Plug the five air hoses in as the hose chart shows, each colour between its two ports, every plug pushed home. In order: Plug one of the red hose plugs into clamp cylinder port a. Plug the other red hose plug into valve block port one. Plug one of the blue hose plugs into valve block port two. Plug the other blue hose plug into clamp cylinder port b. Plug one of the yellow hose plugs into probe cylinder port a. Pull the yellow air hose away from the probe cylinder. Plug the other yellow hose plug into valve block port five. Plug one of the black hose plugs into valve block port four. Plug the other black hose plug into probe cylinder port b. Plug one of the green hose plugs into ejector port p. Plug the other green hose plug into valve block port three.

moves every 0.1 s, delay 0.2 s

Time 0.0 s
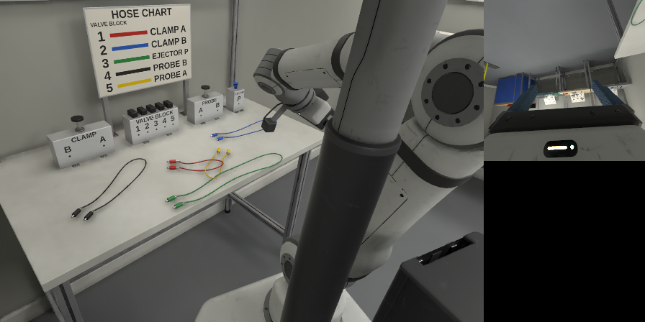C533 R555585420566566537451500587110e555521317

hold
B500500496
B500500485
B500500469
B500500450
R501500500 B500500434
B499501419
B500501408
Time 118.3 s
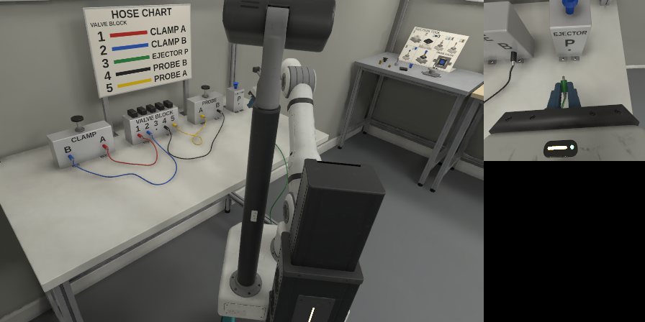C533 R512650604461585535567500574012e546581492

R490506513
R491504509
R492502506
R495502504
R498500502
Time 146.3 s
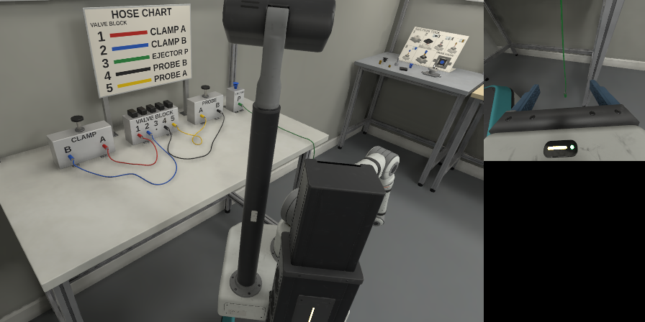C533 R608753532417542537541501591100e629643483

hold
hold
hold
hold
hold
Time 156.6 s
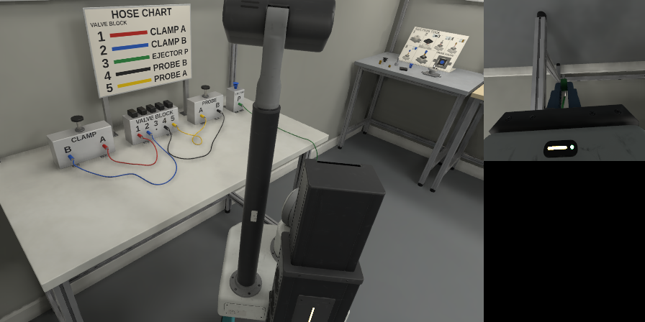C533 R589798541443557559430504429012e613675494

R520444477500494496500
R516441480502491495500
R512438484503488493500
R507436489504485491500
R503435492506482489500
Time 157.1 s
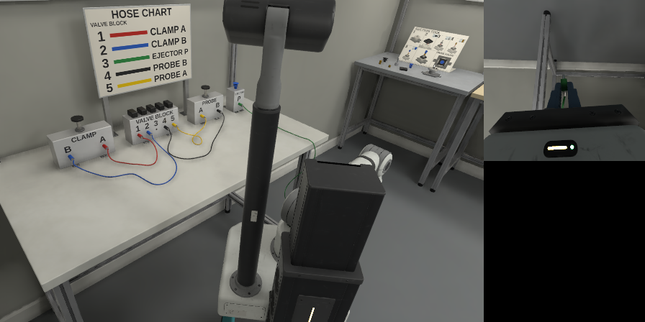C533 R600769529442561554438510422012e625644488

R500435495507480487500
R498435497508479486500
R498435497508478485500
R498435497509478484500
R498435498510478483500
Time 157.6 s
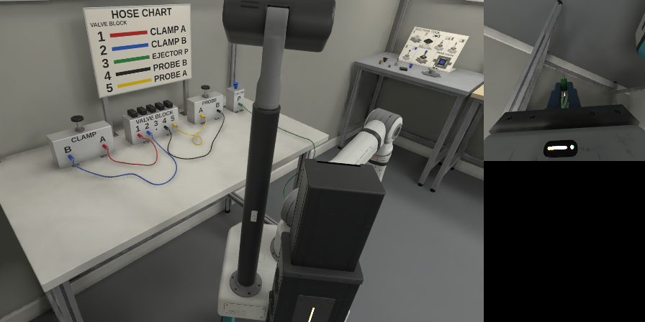C533 R601734525441569542472531409012e619608482

R498435498510477482500
R498435497510477480500
R498435497511477479500
R498435497511478479500
R498436498511479478500
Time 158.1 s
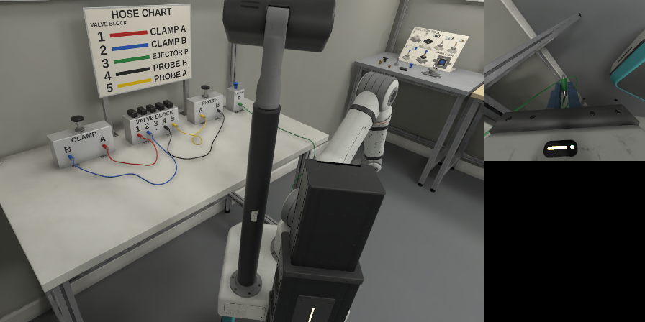C533 R600699524452581534525549417012e599575468

R498435498511479477500
R497435497511480477500
R493436498511480477500
R487437499511480478500
R477441501510479479500
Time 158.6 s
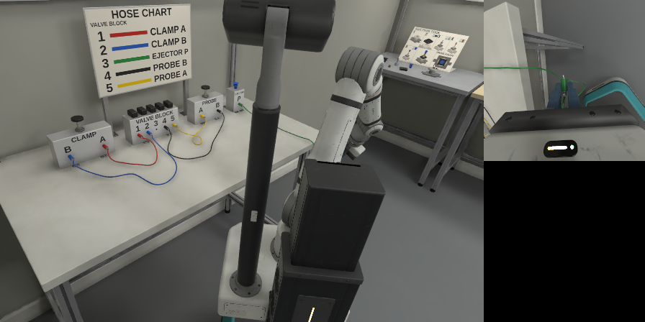C533 R598664522475589538573543447012e573554444

R467446502510478479500
R456455505509476481500
R448464506508474484500
R444475508506474488500
R444484508504476491500
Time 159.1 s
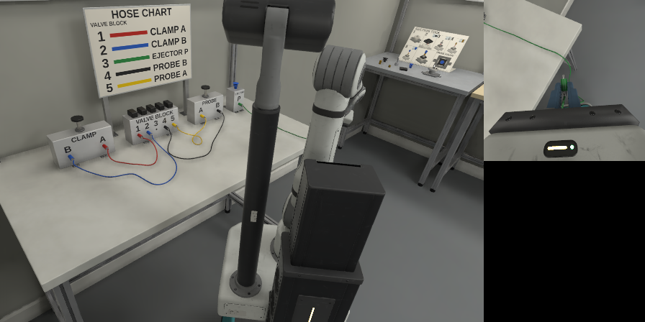C533 R581635523491587548599515491012e553548418

R453491507502481493500
R465495506501486496500
R481498503501493499500
R494500501
hold
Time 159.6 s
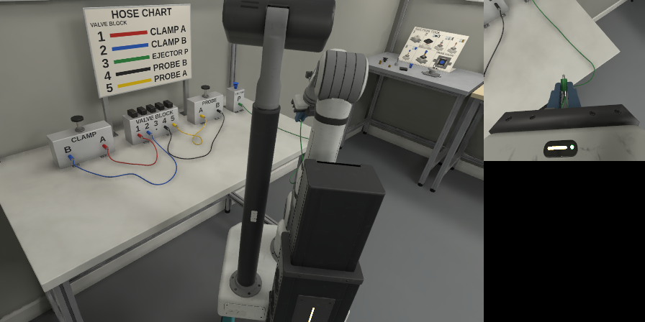C533 R557628526487586550596499527012e551549409

R500500501500500500500
hold
R500500500
hold
hold
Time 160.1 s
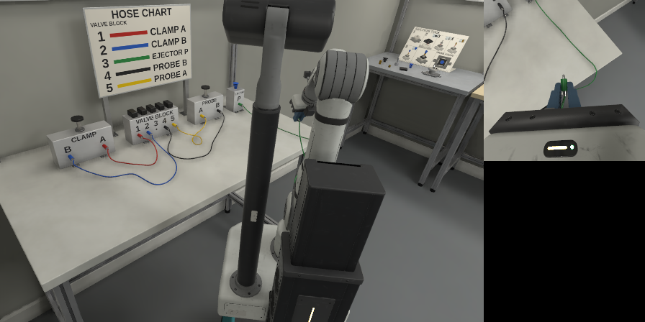C533 R556628526486586550596499527012e552549409

hold
hold
hold
hold
hold
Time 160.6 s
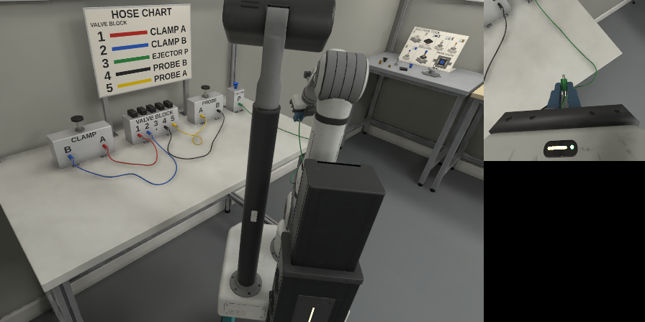C533 R556628526486586550596500527012e552549409

hold
hold
hold
hold
hold
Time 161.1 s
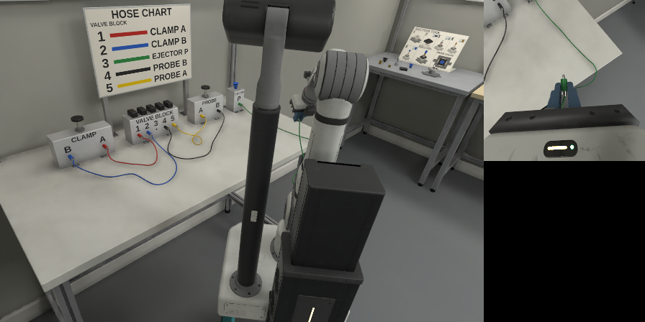C533 R556628526486586550596500527012e552549409

hold
R496501499
R489501497
R480501495
R471502493500499500500
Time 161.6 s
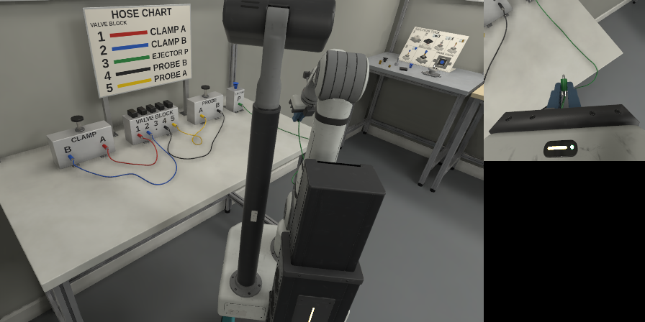C533 R555628526486586550596500527012e552549409

R460503490500497500500
R451504488500496501500
R445504487500495501500
R442505486500493501500
R441505485499492501500
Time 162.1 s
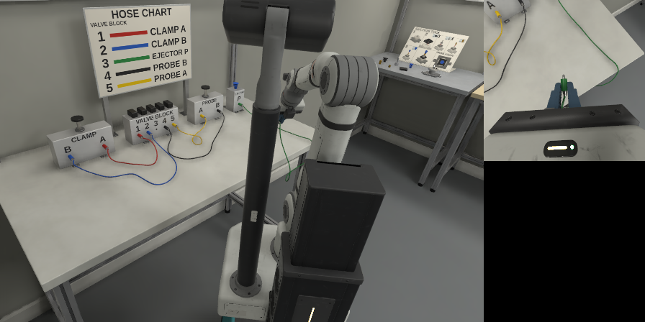C533 R535630520485586550595499531012e554549404

R441505486499492501500
R441505486500492501500
R441505486500491501500
R441505485499491501500
R440505486499491501500
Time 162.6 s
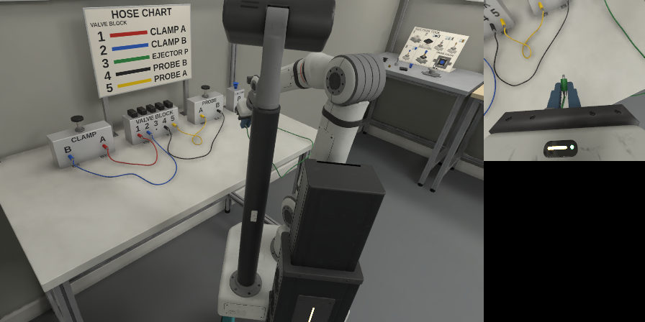C533 R504633512478586547590499544012e558549408

R440506489500490501500
R441509493500490501500
R442513500499491501500
R443516507499492500500
R445519515500492500500
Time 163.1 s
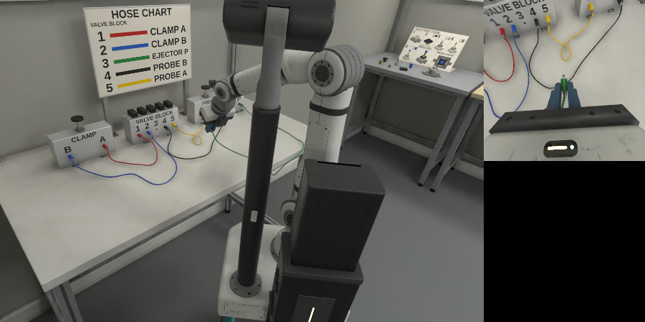C533 R472637506470586542581499558012e551548420

R448522521500492501500
R450523525500493501500
R452522527500494501500
R458520527500495500500
R464517526501496500500
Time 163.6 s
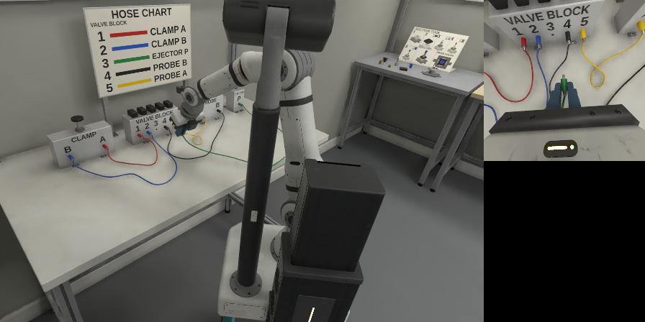C533 R443648515465586537573500569012e529553439

R473512521501498501500
R481509517
R487505513
R490504510
R494503507
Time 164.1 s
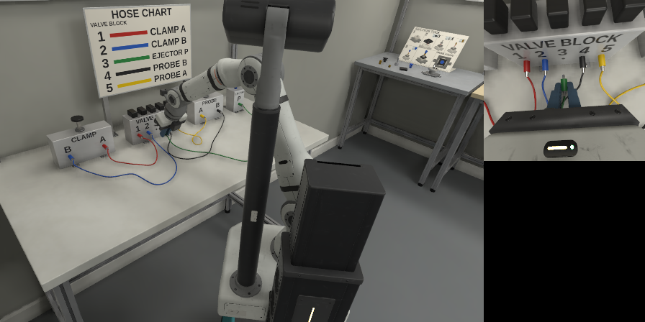C533 R427655526463586536569500572012e514562452

R496501505
R498501503
hold
hold
hold
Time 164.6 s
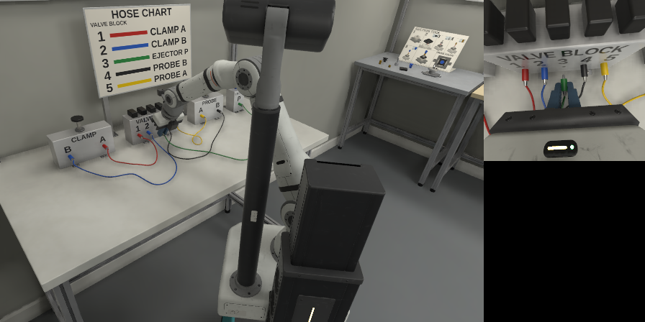C533 R424656529463586536569500572012e511565455

R499497502
R497495504
R496497505
R496501505
R496502504
R497502503
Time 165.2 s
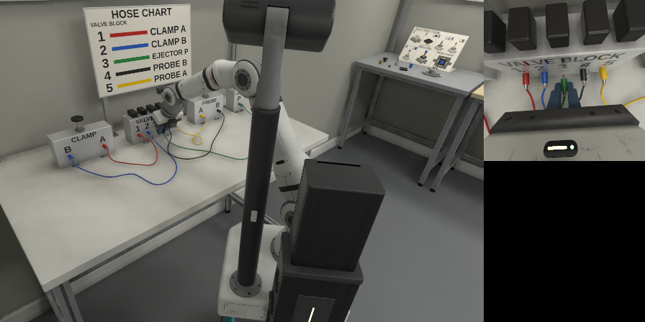C533 R423655531463586536569500572012e510566456

hold
hold
hold
R499500501
R498501502
hold
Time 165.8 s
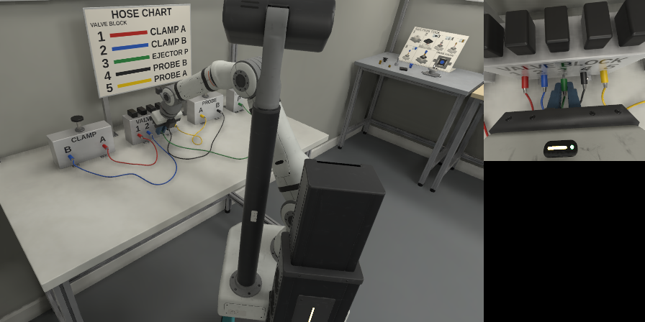C533 R422656532463586536569500572012e509567457

hold
R496500503
R493500506
R491500508501500501500
R490500509
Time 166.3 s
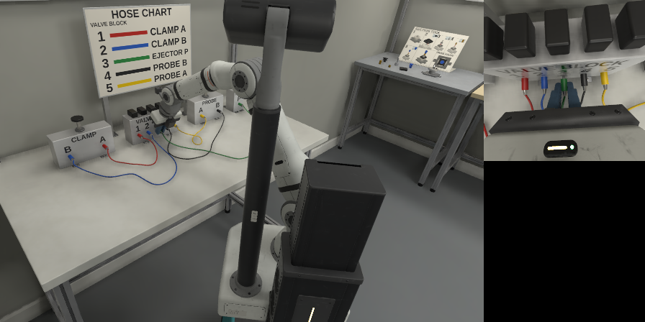C533 R421656532464586535570500572012e508568457

R491500508
hold
R496500503
R498500501
hold
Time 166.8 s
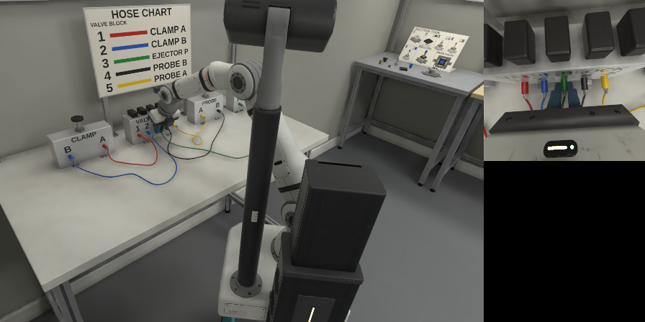C533 R420656534464586535570500572012e507569459

hold
R500500499
R501500498
R502499497
hold
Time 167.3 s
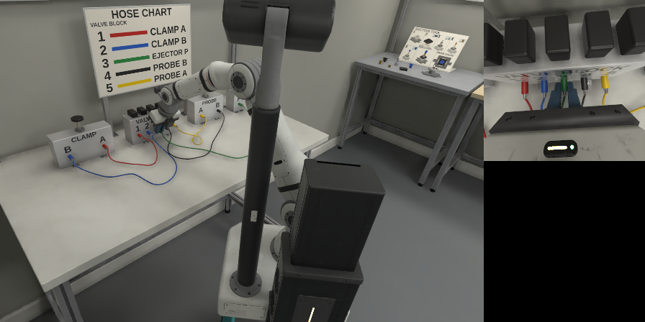C533 R420656534463585536570500572012e507568458

hold
R502499497499500499516
hold
hold
hold
hold
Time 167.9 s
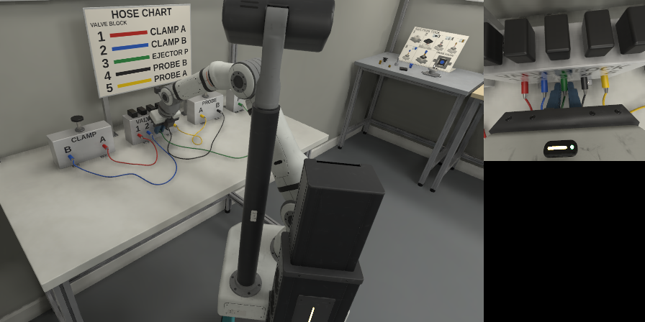C533 R420656533463586536570500572018e508568458

hold
R501497499
R503493497
R506486494
R510478490
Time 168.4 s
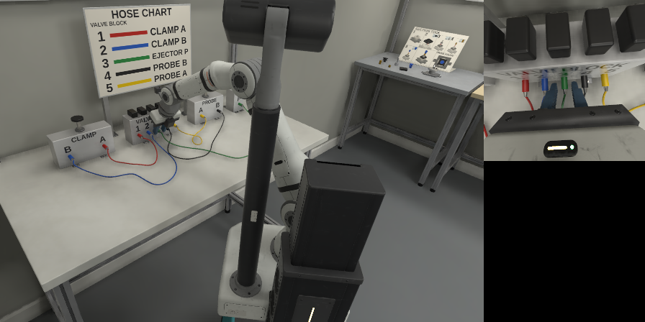C533 R420655533463586536570500572028e508568457

R516469484
R523460477
R528455472
R530455470
R530457470
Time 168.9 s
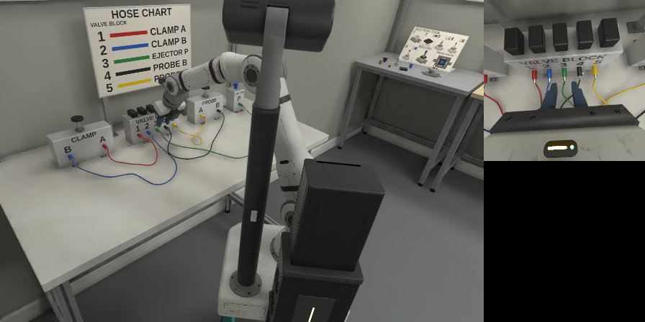C533 R428642526463586536570500572028e517560449

R529458470
R525464474
R520472480
R513483488
R505492495
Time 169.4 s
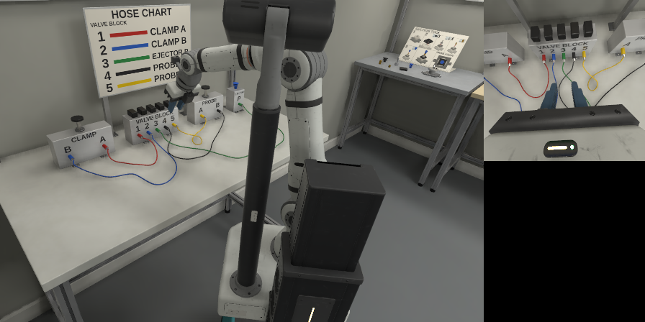C533 R444619510463585536570500572028e537550432

hold
R499500500
hold
hold
hold
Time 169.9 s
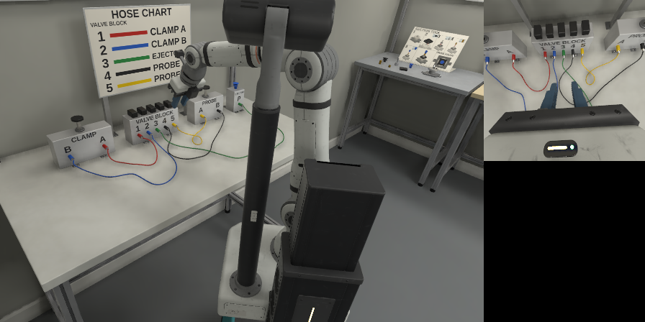C533 R447614507463586536570500572028e540550429

hold
hold
hold
hold
hold
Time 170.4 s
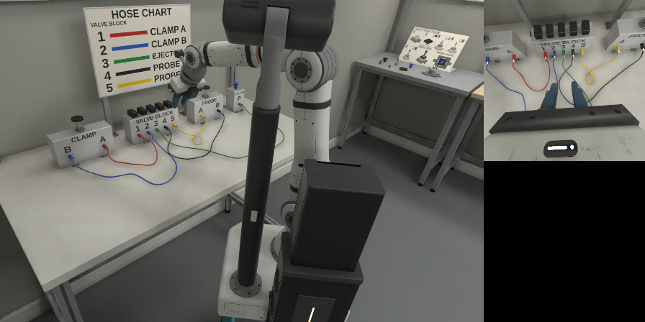C533 R447614507463586536570500572028e540550429

hold
hold
hold
hold
hold
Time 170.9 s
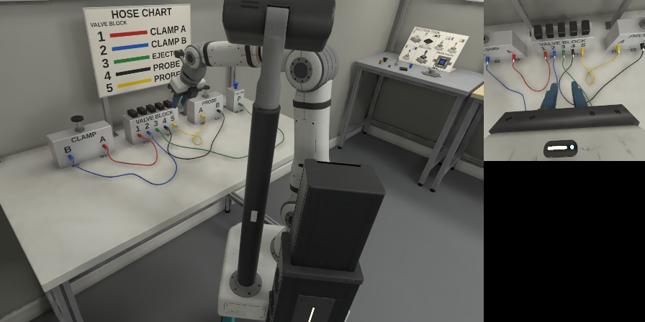C533 R447614507463586536570500572028e540550429

done
